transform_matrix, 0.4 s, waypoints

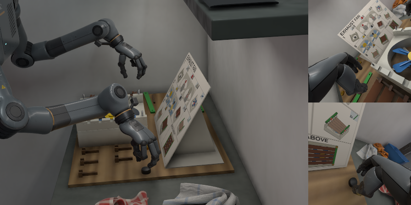R 531 -210 58, -1 -1 -100, 70 -71 0, 38, tips 17 19 123, 26 74 125, 6 75 124, -13 40 67. L 515 310 176, 3 1 -100, -92 40 -3, 43, tips 17 -17 124, 26 -77 125, 6 -77 124, -13 -40 67. Base. Camera 496 -1497 741, 5 93 -36, 100 -8 -5
right matrix: 0.709 0.705 -0.006 0.531 0.705 -0.709 -0.007 -0.210 -0.009 0.001 -1.000 0.058; gripper: 0.038; thumb: 0.017 0.019 0.123; index: 0.026 0.074 0.125; middle: 0.006 0.075 0.124; ring: -0.013 0.040 0.067
left matrix: -0.395 -0.918 0.030 0.515 -0.918 0.395 0.005 0.310 -0.017 -0.025 -1.000 0.176; gripper: 0.043; thumb: 0.017 -0.017 0.124; index: 0.026 -0.077 0.125; middle: 0.006 -0.077 0.124; ring: -0.013 -0.040 0.067
base: 0.000 0.000 0.000

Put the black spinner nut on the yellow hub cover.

right matrix: 0.709 0.705 -0.006 0.530 0.705 -0.709 -0.007 -0.209 -0.009 0.001 -1.000 0.031; thumb: 0.017 0.019 0.124; middle: 0.006 0.074 0.125; ring: -0.013 0.040 0.066
left matrix: -0.395 -0.918 0.030 0.515 -0.918 0.395 0.005 0.310 -0.016 -0.025 -1.000 0.176; gripper: 0.044; thumb: 0.016 -0.017 0.123; index: 0.026 -0.077 0.124
